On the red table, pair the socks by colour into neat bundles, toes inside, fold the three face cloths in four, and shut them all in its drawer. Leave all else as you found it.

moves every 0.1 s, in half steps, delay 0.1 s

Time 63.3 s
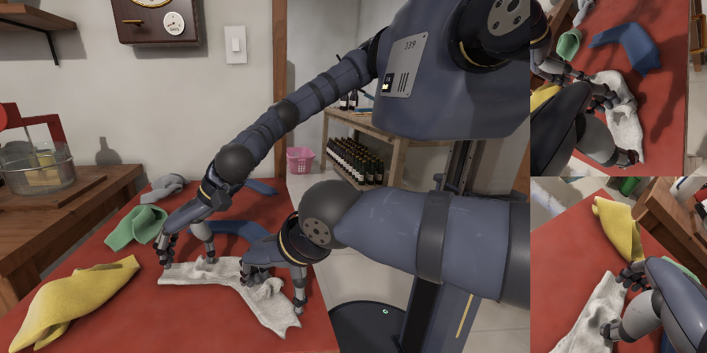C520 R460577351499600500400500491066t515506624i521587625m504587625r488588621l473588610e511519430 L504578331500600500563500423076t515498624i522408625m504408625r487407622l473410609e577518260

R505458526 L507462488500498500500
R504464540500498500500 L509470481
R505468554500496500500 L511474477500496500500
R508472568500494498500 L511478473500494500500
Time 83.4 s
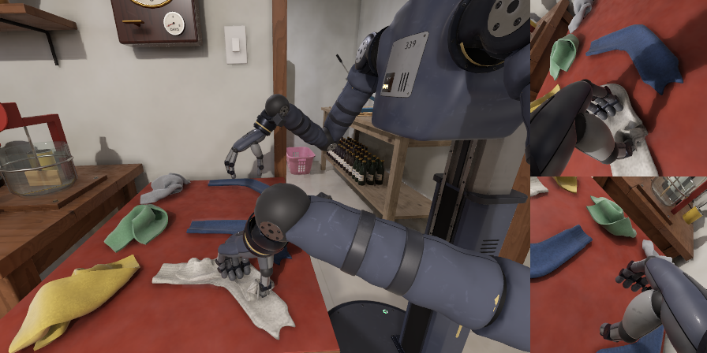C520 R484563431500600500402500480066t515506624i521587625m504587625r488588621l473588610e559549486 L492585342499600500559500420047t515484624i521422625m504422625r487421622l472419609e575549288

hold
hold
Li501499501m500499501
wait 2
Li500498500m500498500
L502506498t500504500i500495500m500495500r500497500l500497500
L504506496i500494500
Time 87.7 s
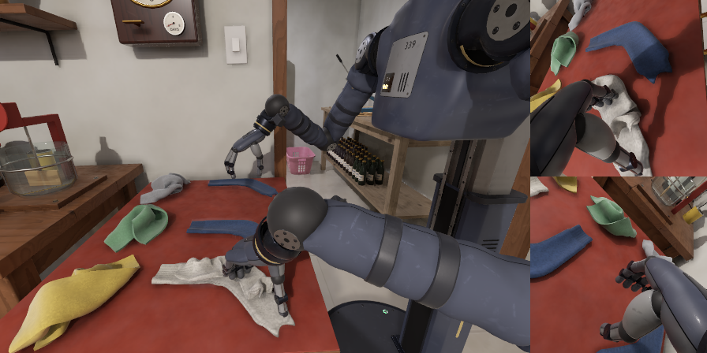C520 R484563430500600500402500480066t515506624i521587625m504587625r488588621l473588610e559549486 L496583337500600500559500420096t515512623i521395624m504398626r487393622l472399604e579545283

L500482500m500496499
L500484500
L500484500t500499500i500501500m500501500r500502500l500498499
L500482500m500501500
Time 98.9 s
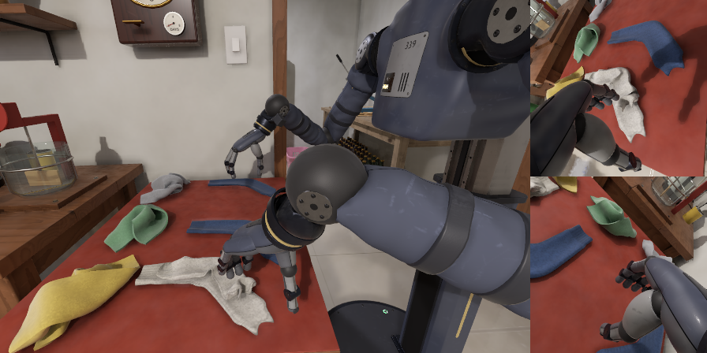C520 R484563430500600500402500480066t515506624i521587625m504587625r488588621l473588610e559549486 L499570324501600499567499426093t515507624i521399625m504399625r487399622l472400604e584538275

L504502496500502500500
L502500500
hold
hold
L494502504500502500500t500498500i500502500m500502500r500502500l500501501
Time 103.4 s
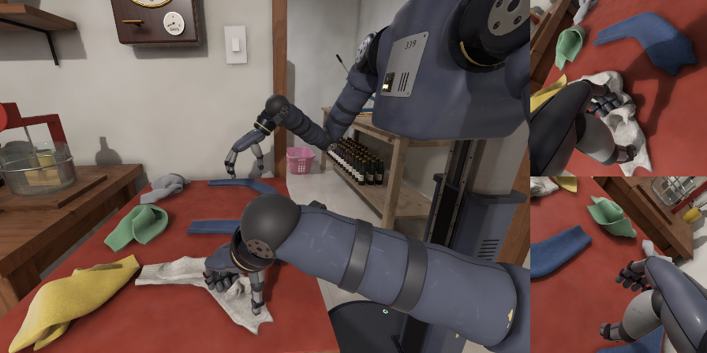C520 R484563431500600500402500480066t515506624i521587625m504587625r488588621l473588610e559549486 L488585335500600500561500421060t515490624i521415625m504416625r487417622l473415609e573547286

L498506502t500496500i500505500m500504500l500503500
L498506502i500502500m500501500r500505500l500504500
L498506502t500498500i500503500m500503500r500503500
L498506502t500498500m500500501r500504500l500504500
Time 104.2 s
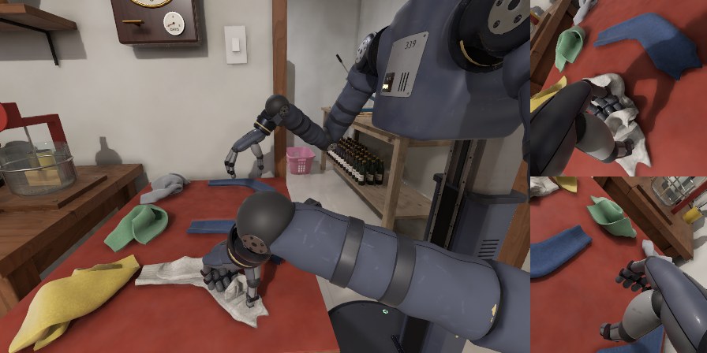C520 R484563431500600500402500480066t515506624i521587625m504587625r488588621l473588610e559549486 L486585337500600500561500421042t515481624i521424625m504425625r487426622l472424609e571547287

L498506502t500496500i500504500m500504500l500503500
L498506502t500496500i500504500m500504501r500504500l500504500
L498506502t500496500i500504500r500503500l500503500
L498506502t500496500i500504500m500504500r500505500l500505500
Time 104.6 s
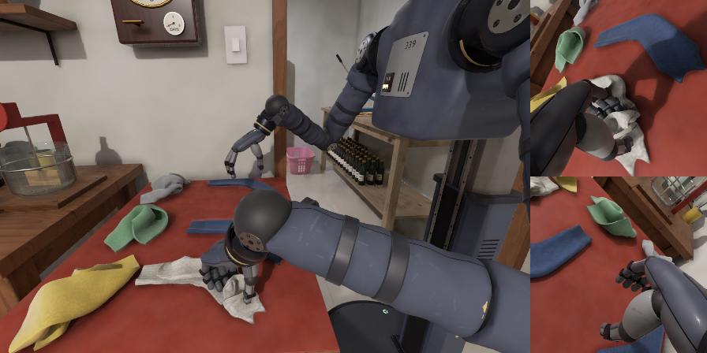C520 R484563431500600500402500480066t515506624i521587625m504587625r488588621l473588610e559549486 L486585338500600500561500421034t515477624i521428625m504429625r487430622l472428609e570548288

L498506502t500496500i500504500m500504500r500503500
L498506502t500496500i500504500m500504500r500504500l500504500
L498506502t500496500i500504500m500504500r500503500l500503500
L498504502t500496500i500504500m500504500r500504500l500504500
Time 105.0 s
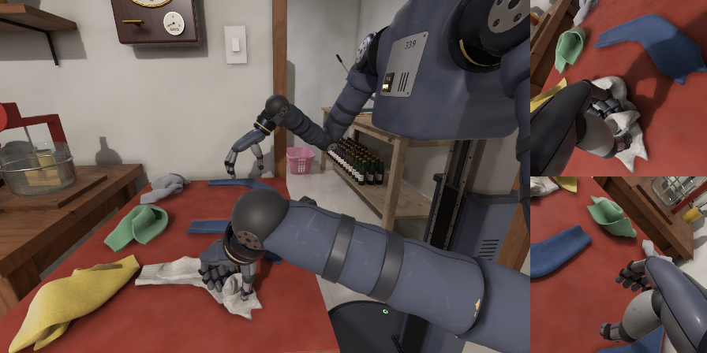C520 R484563431500600500402500480066t515506624i521587625m504587625r488588621l473588610e559549486 L485585338500600500561500421025t515473624i521432625m504434625r487435622l472433609e570548288

L498504502t500496500i500504500m500504500r500503500
L498506504t500496500i500504500m500504501r500504500l500504500
L498504504t500496500i500504500m500504501r500503500
L498504502t500496500i500504500m500504500r500505500l500504500
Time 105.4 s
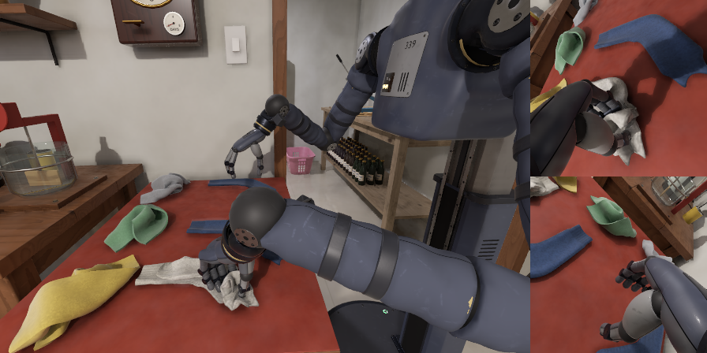C520 R484563431500600500402500480066t515506624i521587625m504587625r488588621l473588610e559549486 L484585339500600500561499421016t515469624i521437625m504439625r487439622l472437609e569548289

L498506502t500495500i500504500m500504500
L498504502t500495500i500504500m500505500r500505500l500506500
Lt500495500i500504500r500505500l500506500
Lt500494500i500504500m500504500r500505500l501506500
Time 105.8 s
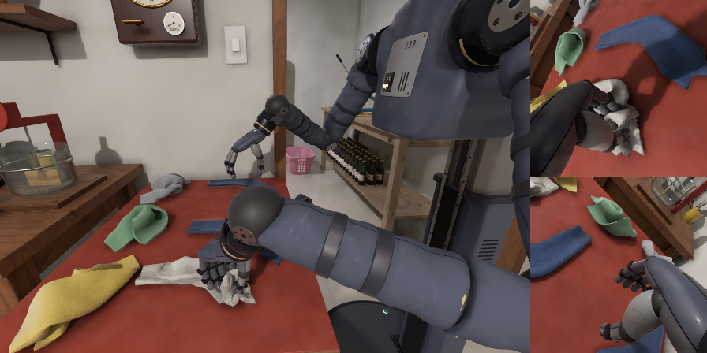C520 R484563431500600500402500480066t515506624i521587625m504587625r488588621l473588610e559549486 L484585340500600499561499421007t515464625i521441625m504443625r487444622l472442610e568548289

L502506500t500494499i500505500m500505500r500506500l501506500
Lt500492499i500506500r500506500l501506500
Lt500495499i500507499m500506499
L502506498t500496499i500508499m500501499
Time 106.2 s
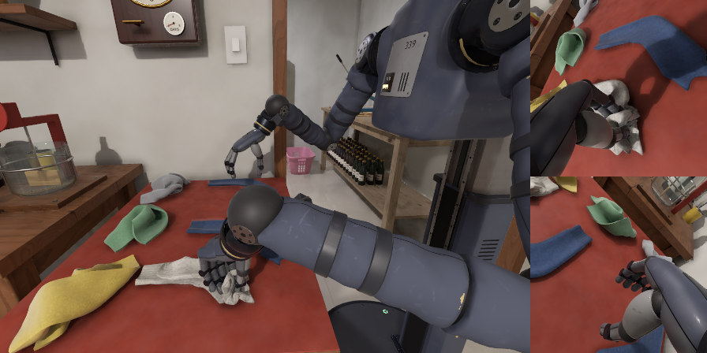C520 R484563431500600500402500480066t515506624i521587625m504587625r488588621l473588610e559549486 L484585340500600500561499421004t515464626i521444626m504446626r487451622l473450610e568548290

Lt501491498i500505499m500502499
Lt502483495i499508497m500504498
Lt502477492i499511495m500506497
Lt503475491i499511495m500507497
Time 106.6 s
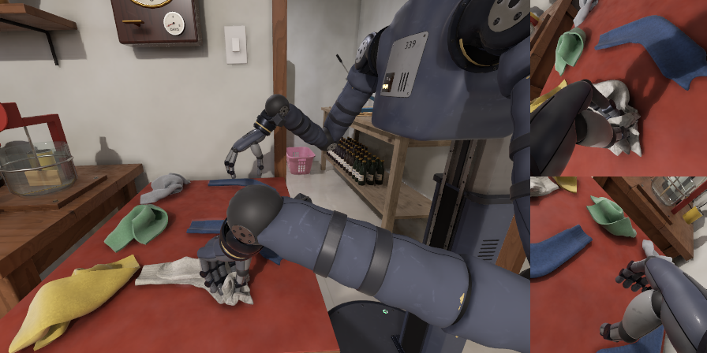C520 R484563431500600500402500480066t515506624i521587625m504587625r488588621l473588610e559549486 L484585340500600500561499421002t514464626i521448626m504447625r487453622l473451610e568548289

hold
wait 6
L502500498
L502492500500498500500
L498480502500494500500
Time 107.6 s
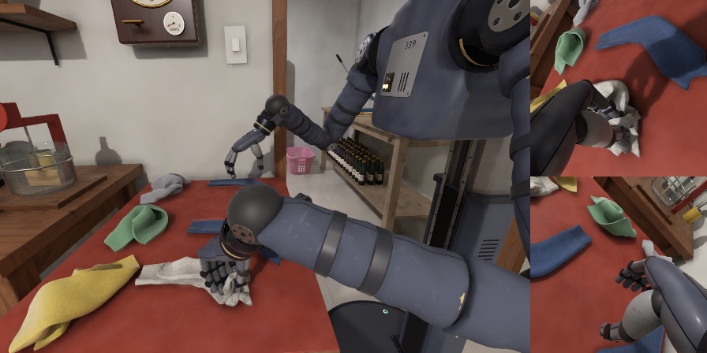C520 R484563430500600500402500480066t515506624i521587625m504587625r488588621l473588610e559549486 L484585340501600499561499421001t514464626i521448626m503448625r487453622l473451610e568548289

L496466504500490500500
L492460508500482500500
L493458514500476500500
L489462519500472500500
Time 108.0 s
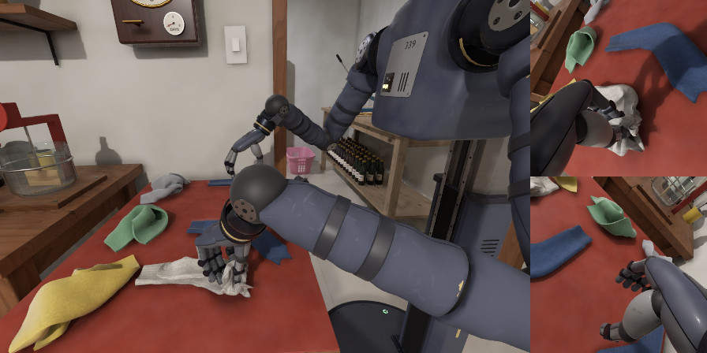C520 R484563430500600500402500480066t515506624i521587625m504587625r488588621l473588610e559549486 L483577342501600499570499429001t514464626i521449626m503448625r487453622l473451610e567549290

L487468521500468500500
L491478519500474500500
L495486514500482500500
Lt503475491
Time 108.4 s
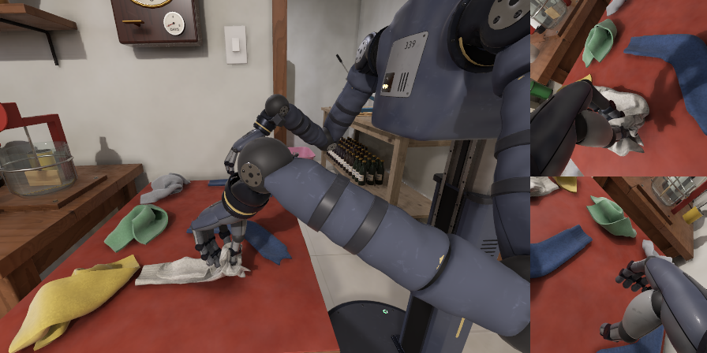C520 R484563431500600500402500480066t515506624i521587625m504587625r488588621l473588610e559549486 L481572346501600500582499443001t513464626i521449626m503448625r487453622l473451610e565551295

hold
hold
L500500500
L500500500500498500500
L502500502500496500500
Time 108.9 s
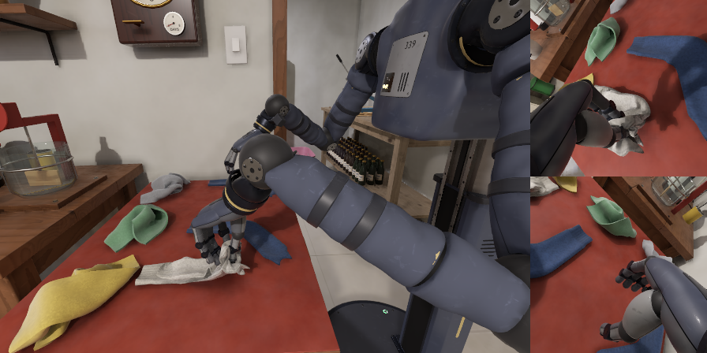C520 R484563430500600500402500480066t515506624i521587625m504587625r488588621l473588610e559549486 L481572346501600500583499444001t513464626i521449626m503448625r487453622l473451610e564551295

L504498504500492500500
L510498507500484500500
L517498509500476500500
L521498511498470500500
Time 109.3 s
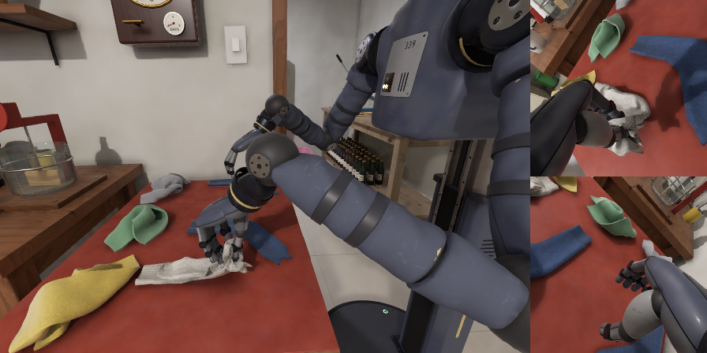C520 R484563430500600500402500480066t515506624i521587625m504587625r488588621l473588610e559549486 L483571347501600500589499454000t513464626i521449626m503448625r487453622l473451610e567553298

L525498513498466500500
L527498513500466500500
L529500512500468500500
L531500510500468500500
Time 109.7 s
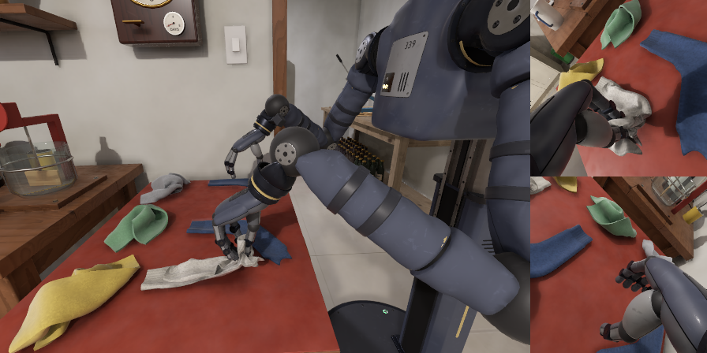C520 R484563431500600500402500480066t515506624i521587625m504587625r488588621l473588610e559549486 L488571349501600500597499477000t512464626i521449626m503448625r487453622l473451610e572557304

L532502508500468500500
L532504508500472500500t505475491i499509496
L528504506498476500500
L520504505498484500500
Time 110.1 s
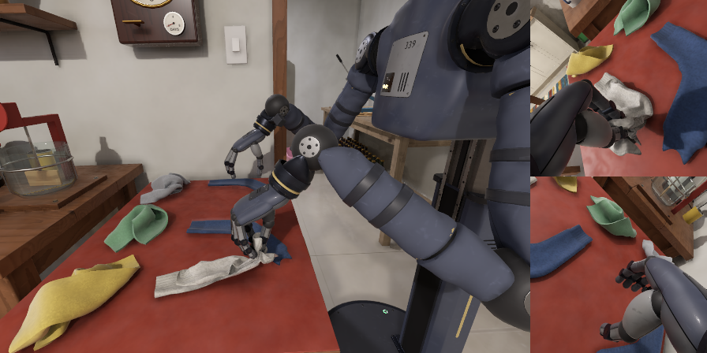C520 R484563431500600500402500480066t515506624i521587625m504587625r488588621l473588610e559549486 L495571351500600500600500498000t511464626i521450625m503448625r487453622l473451610e578560310

L514504503500490498500
hold
Li499509496
hold
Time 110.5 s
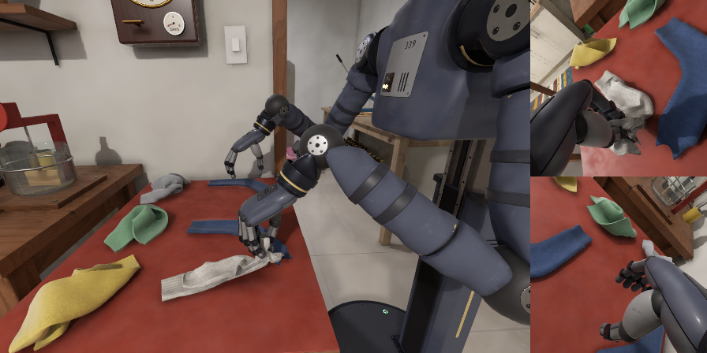C520 R484563430500600500402500480066t515506624i521587625m504587625r488588621l473588610e559549486 L497572351501600500600499503000t511464626i522450625m503447626r487453622l473451610e580560312

Lm501507497
Lt506474491
L498498500500498500500
L492496502500496500500
L484496505500492500500
L476494505500488500500
L470494506500484500500
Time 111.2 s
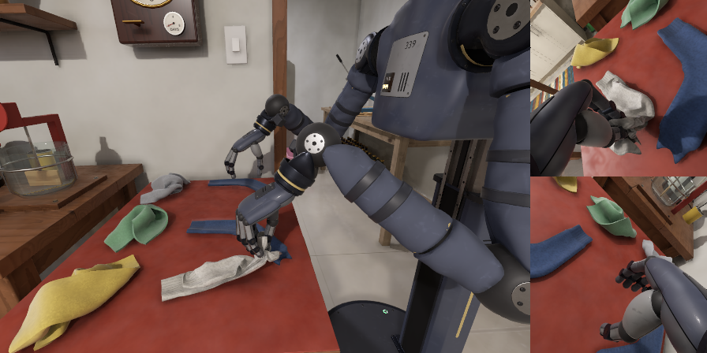C520 R484563430500600500402500480066t515506624i521587625m504587625r488588621l473588610e559549486 L494571352501600500600499507000t511464626i522450625m504447626r487453622l473451610e576561315

L466496506500484500500
L466498504500484500500e465498514
L466500500500484500500e460494496
L466502496500484502500e464494498
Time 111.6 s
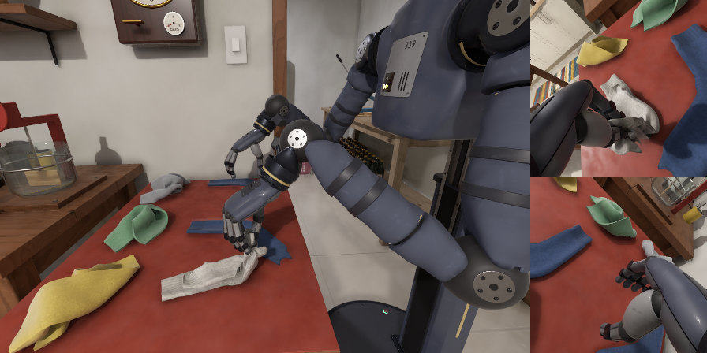C520 R484563431500600500402500480066t515506624i521587625m504587625r488588621l473588610e559549486 L487571353501600501598498519000t511464626i522450625m504447626r487453622l473451610e569560318

L466506494500484502500e470496508
L466508494500486500500e472492500
L466510492500488500500e469488488
L469514490500490500500e475490489
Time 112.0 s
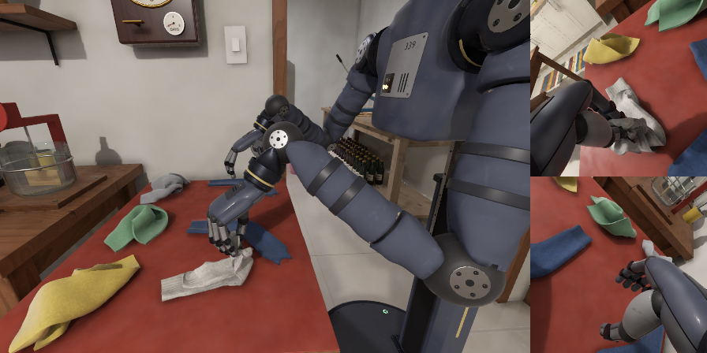C520 R484562431500600500402500480066t515506624i521587625m504587625r488588621l473588610e559549486 L480572352501600501596499529000t511464626i522450625m504447626r487453622l473451610e562559317

L473516489500492500500
L475518491
L480524493500498500500
L484526495500498502500
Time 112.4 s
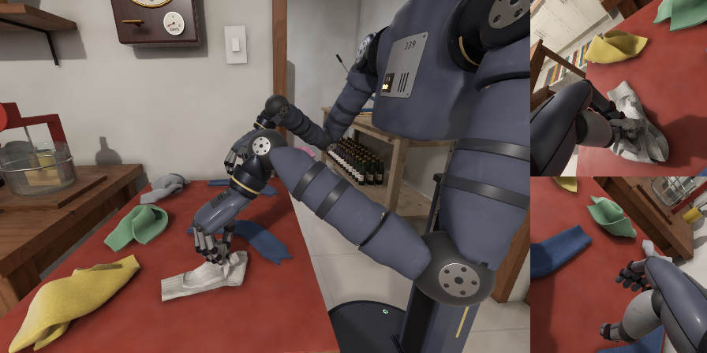C520 R484563430500600500402500480066t515506624i521587625m504587625r488588621l473588610e559549486 L474576350501600501594499534000t511464626i522450625m504447626r487453622l473451610e560558317

L488524495
L492518496
L494512498
hold
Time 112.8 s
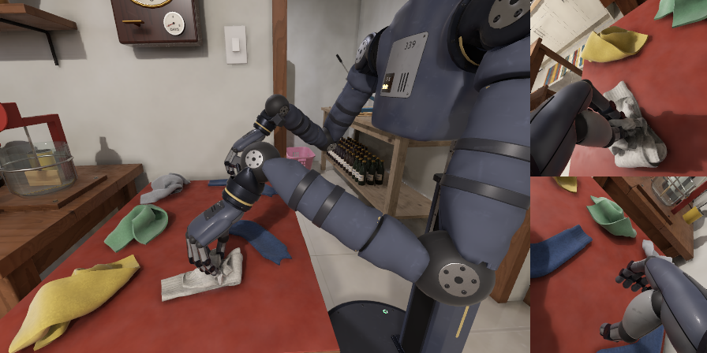C520 R484563430500600500402500480066t515506624i521587625m504587625r488588621l473588610e559549486 L471580349501600501594499534000t511464626i522450625m504447626r487453622l473451610e560558317

hold
hold
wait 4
L500502498
L500508498
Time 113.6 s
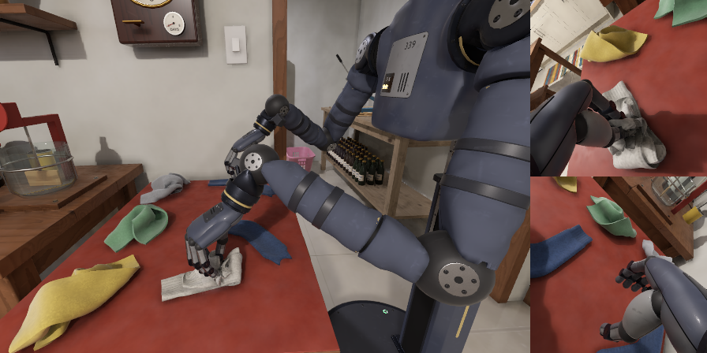C520 R484563431500600500402500480066t515506624i521587625m504587625r488588621l473588610e559549486 L471581349500600501594499534000t511464626i522450625m504447626r487453622l473451610e560558317

L500516500
L500512500
L502506500
hold
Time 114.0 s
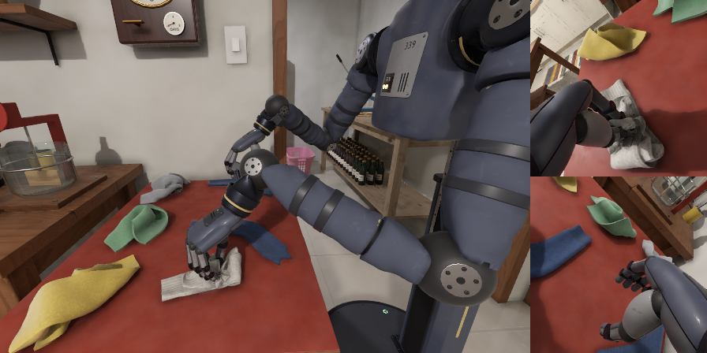C520 R484563431500600500402500480066t515506624i521587625m504587625r488588621l473588610e559549486 L471583349500600501594499534000t511463626i522450625m504447626r487453622l473451610e561558317

L500502500
hold
Lt506474492
Lt506480494i499505498m501505498r500498500l499497500
Lt505491497i499498499m501500499r500493500l499495500
Lt505499498i500491501m500497499r500491500l499491500
Lt504501498i500494499m500497498r500492500l500491500
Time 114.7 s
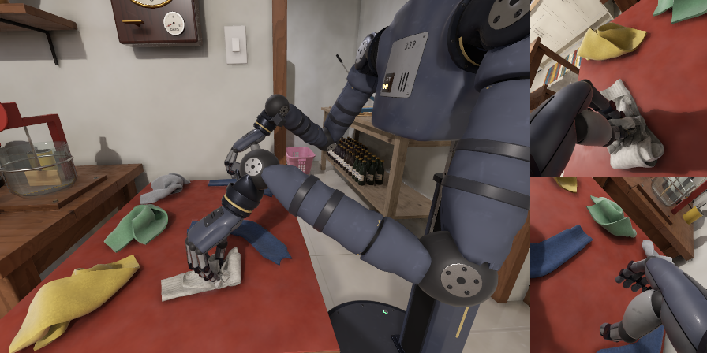C520 R484563431500600500402500480066t515506624i521587625m504587625r488588621l473588610e559549486 L471583349501600501594499534001t511463625i521447626m504445626r487449622l472448609e561558317

Lt504501499i500495499m500498499l500494500
Lm500498500
Lt503500500i499500500m500499500
Lt502503500i500499500m500498500r500497500l500497500
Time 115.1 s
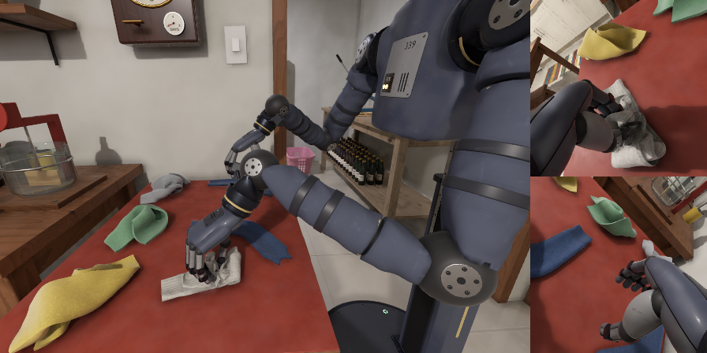C520 R484563430500600500402500480066t515506624i521587625m504587625r488588621l473588610e559549486 L471583349501600501594499534007t515464624i521441625m504442625r487443622l472441609e561558317

hold
Lt501506500i500497500m500496500r500495500l501495500
Lt501505500r500497500
Lt500507500i500495500m500495500r500495500l500495500
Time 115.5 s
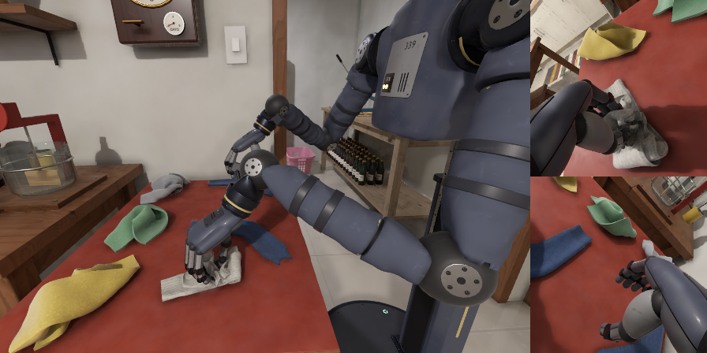C520 R484563430500600500402500480066t515506624i521587625m504587625r488588621l473588610e559549486 L471583349501600501594499534013t516467624i521440625m504439625r487439622l472436610e561558317

Lt500507500
Lt500508500i500495500m500495500r500495500l500495500
Lt500507500i500496500
Lt499505500
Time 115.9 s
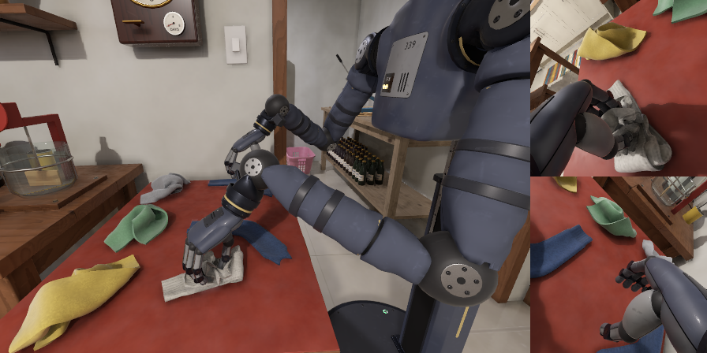C520 R484563430500600500402500480066t515506624i521587625m504587625r488588621l473588610e559549486 L471583349501600501594499534025t516474624i521435625m504434625r487433622l472431610e561558317

hold
Lt499502501
Lt499500501
hold
Lt499499500
L500498500t499500500i500499500m500498500r500499500l500499500
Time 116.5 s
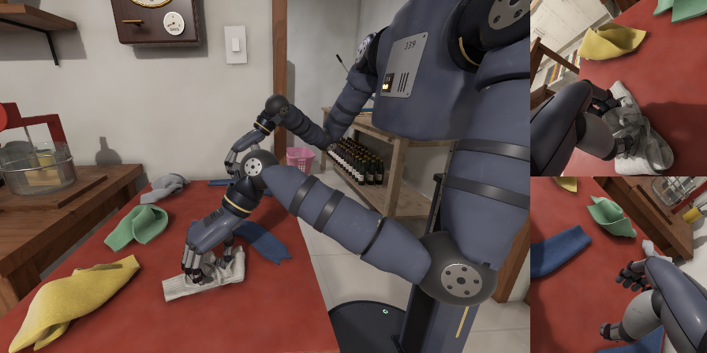C520 R484563431500600500402500480066t515506624i521587625m504587625r488588621l473588610e559549486 L471583349501600501594499534029t515477624i521433625m504433625r487432622l473430610e561558317

L500492500t499500500
L500482500t500504500i500495500m500495500r500495500l500495500
L500468498
L500456498t500504500i500495500m500495500r500495500l500495500
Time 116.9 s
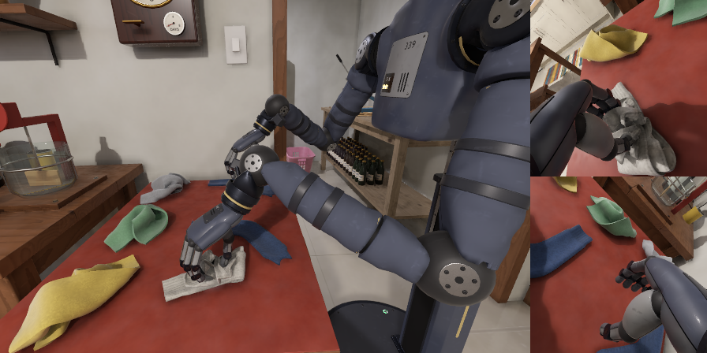C520 R484563430500600500402500480066t515506624i521587625m504587625r488588621l473588610e559549486 L471581349501600501594499534034t515478624i521430625m504429625r487429622l473427610e560558318

L502454496t500505500i500494500m500494500r500494500l500494500
L504460492500502498500t500503500m500496500l500496500
L509466479500506498500t500507500i500492500m500493500r500492500l500493500
L514468465500512500500t500503500i500497500m500497500r500497500l500497500
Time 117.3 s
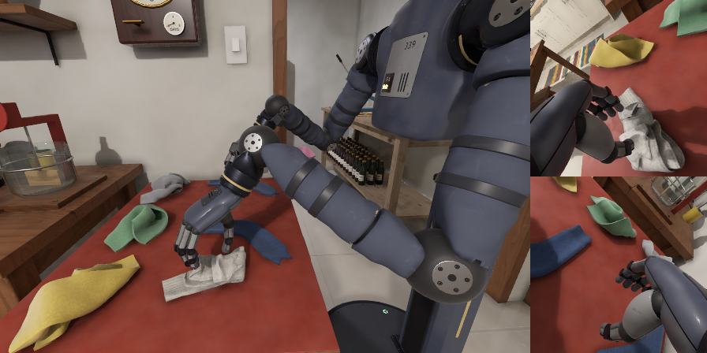C520 R484563431500600500402500480066t515506624i521587625m504587625r488588621l473588610e559549486 L472571347501600501595499533046t515484624i521422625m504423625r487422622l472420610e557557316

L523472451500516500500t500508500i500492500m500492500r500492500l501495500
L529478440500520500500t500503500i500497500m500497500r500497500l500497500e530488434
L531484436500520500500t500508500i500492500m500492500r500492500l500494500e536484428
L529490440500520500500t501503500i500498500m500497500r500498500e541484436
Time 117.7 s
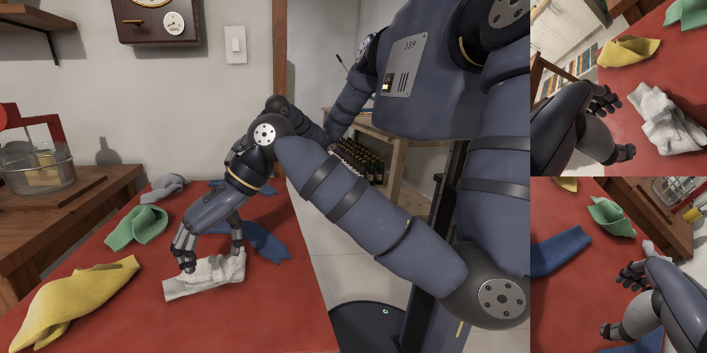C520 R484563430500600500402500480066t515506624i521587625m504587625r488588621l473588610e559549486 L477566335501600500598499520059t514490624i521416625m504416625r487415622l473414610e563554303

L522494457500516500500t501506500i500495500m500495500r500495500l500497499
L514498471500510500500m500497500l500497499
L507500486t500503500
Ll500499500
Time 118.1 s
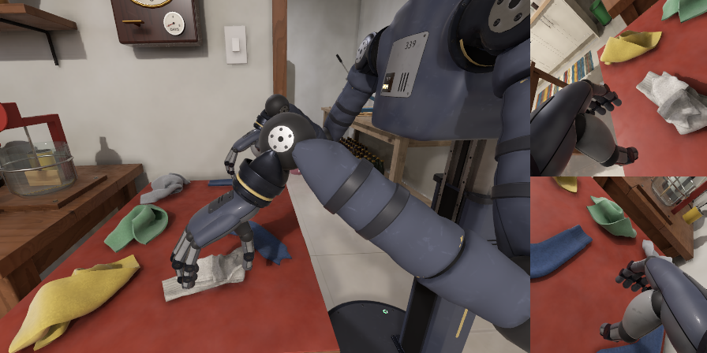C520 R484563430500600500402500480066t515506624i521587625m504587625r488588621l473588610e559549486 L481565328501600500599499512070t515495624i521411625m504411625r487411622l472409609e568552296

Ll500499500
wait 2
L502500504t500499500i500501500r500501500l500501500
L504502508500498500500t500495500i500504500m500504500r500504500l500504501
L507502514500496502500i500503500m500501500
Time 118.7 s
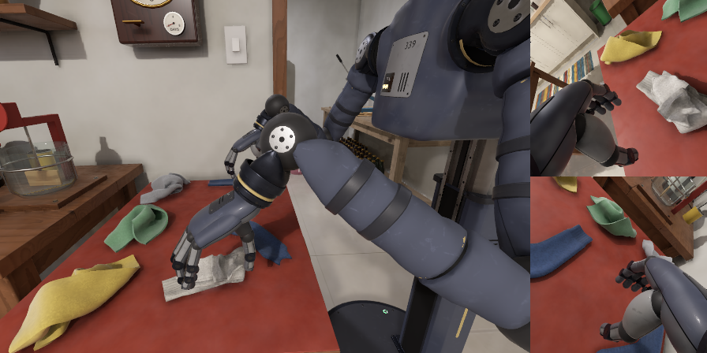C520 R484563430500600500402500480066t515506624i521587625m504587625r488588621l473588610e559549486 L481565329501600500599499512068t515495624i521412625m504411625r487412622l473412610e568553297

L507502520500494504500t500497500i500504500m500503500r500502500
L509504526498492504500t500495500i500506500m500505500r500505500l500499499
L510506530498490504500m500509500l499503499
L510508532498492506500t500495500i500505500m500505500r500505500l499505499
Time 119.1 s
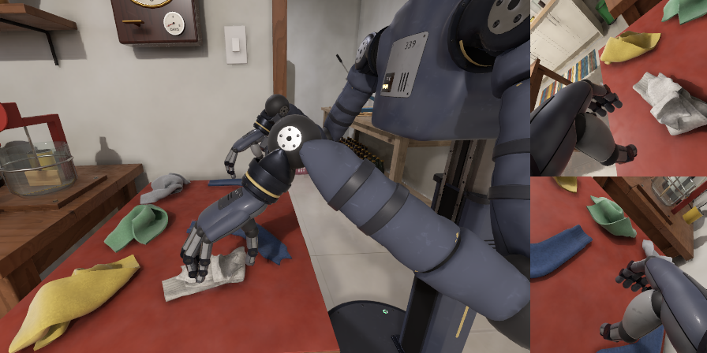C520 R484563430500600500402500480066t515506624i521587625m504587625r488588621l473588610e559549486 L483566334498600500598502518056t515489624i521418625m504417625r487417622l473417611e570555301

L508508530498492506500t500492500i500505500m500507500r500505500
L508508528500492504500t500496500i500505500r500505500l500505499
L506510528500492504500t500493500i500508500m500508500r500509500l500505499
L504510528498492504500t500497500i500505500m500505500r500506500l500503500
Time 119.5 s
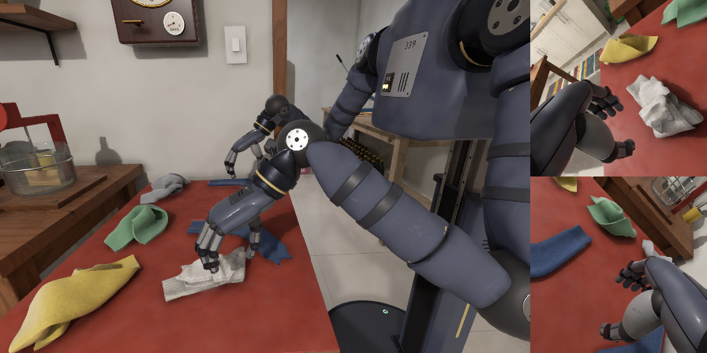C520 R484563430500600500402500480066t515506624i521587625m504587625r488588621l473588610e559549486 L484568340494600499597506524043t515483624i521425625m504425625r487423622l473424609e571557306

L502510528498494504500t500493500i500508500m500508500r500508500l500504500
L500510530498494504500t500490500i500504500m500505500r500506500l500505500
L498512532498494504500t500489500i500508500m500508500r500506500l500508500
L496512534498494504500t500490500i500504500m500505500r500506500l500505500
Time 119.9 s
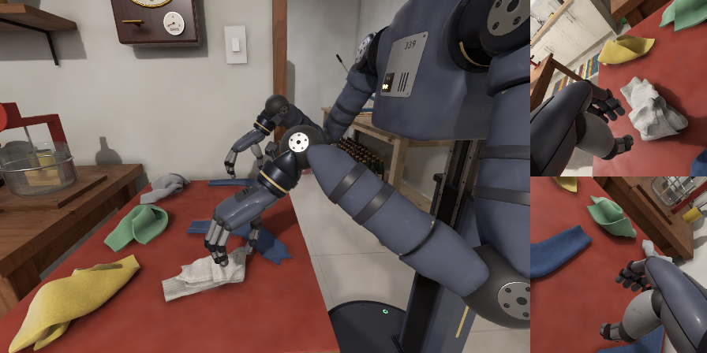C520 R484563430500600500402500480066t515506624i521587625m504587625r488588621l473588610e559549486 L484570346491600497595509528025t515473624i521432625m504433625r487432622l472430609e572559312

L494514532498494506500t500496500i500508500m500505500r500506500l500505500
L494516528498494506500t500497500i500505500m500505500r500506500l500505500
L495518524t500496500i500505500m500505500r500506500l500506500
L497518516500498502500i500504500m500505500l500505500
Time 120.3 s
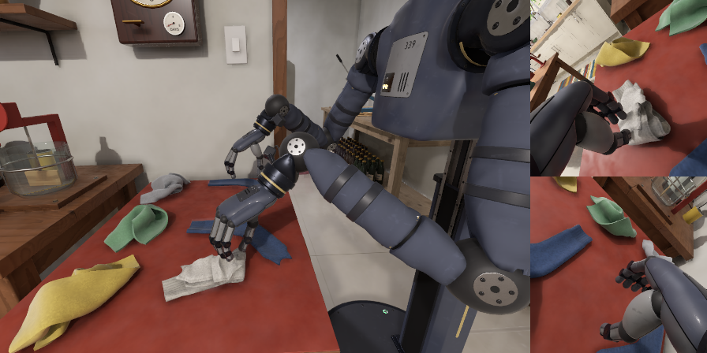C520 R484563431500600500402500480066t515506624i521587625m504587625r488588621l473588610e559549486 L483573352488599496594513532013t516467625i521440625m504439625r487439622l472437609e572561317

L498520508t500496499m500501500
L500524504500498500500t499498500m500502500
L500526502t500495498i500503499m500502499
L500528500t500501500i500501500m500501500
